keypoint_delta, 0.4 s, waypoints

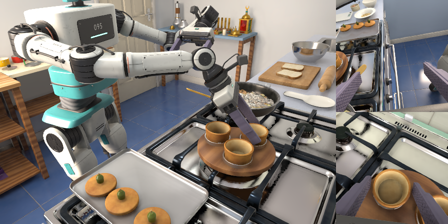R 240 389 605, 60 78 -17, -28 0 -96, 85. L 47 277 943, -49 57 -66, -78 5 62, 128. Base. Camera 493, -1 47 88, 100 3 0

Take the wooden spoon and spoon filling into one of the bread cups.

R500489500501500505498500494 L500500500531498475469502525 B500500500
